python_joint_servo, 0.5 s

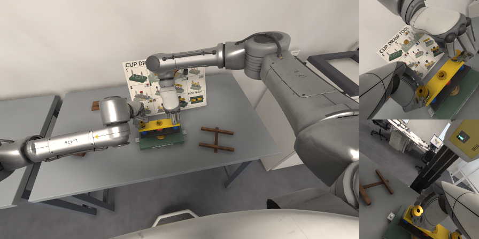R joints 79 32 -84 85 119 -91 -114, 553 -76 998, 0 -1 -100, -100 1 0, 24, tips 15 30 134, 26 70 135, 7 70 135, -11 44 64. L joints 48 44 -72 126 22 -81 76, 554 76 999, 0 2 -100, -97 25 1, 23, tips 15 -29 134, 26 -70 136, 6 -67 135, -11 -44 67. Torso joints 865. Base. Camera 130 -13 1555, 59 -12 -80, -20 -98 0
right.servo_j([1.372, 0.557, -1.460, 1.484, 2.070, -1.594, -1.997])
right.gripper.move(0.024)
right.move_thumb(0.015, 0.030, 0.134)
right.move_index(0.026, 0.070, 0.135)
right.move_middle(0.007, 0.070, 0.135)
right.move_ring(-0.011, 0.044, 0.064)
left.servo_j([0.839, 0.760, -1.258, 2.191, 0.383, -1.418, 1.319])
left.gripper.move(0.023)
left.move_thumb(0.015, -0.029, 0.134)
left.move_index(0.026, -0.070, 0.136)
left.move_middle(0.006, -0.067, 0.135)
left.move_ring(-0.011, -0.044, 0.067)
torso.move(0.865)
base.move(0.000, 0.000, 0.000)

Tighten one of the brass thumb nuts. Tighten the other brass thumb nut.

right.servo_j([1.312, 0.825, -1.474, 1.756, 2.064, -0.957, -1.182])
right.gripper.move(0.009)
right.move_thumb(0.016, 0.046, 0.129)
right.move_index(0.025, 0.062, 0.133)
right.move_middle(0.007, 0.062, 0.132)
right.move_ring(-0.011, 0.046, 0.060)
left.servo_j([1.147, 0.967, -1.483, 2.078, 1.146, -0.646, 0.161])
left.gripper.move(0.008)
left.move_thumb(0.016, -0.045, 0.130)
left.move_index(0.024, -0.059, 0.133)
left.move_middle(0.006, -0.060, 0.132)
left.move_ring(-0.011, -0.045, 0.062)
torso.move(0.864)
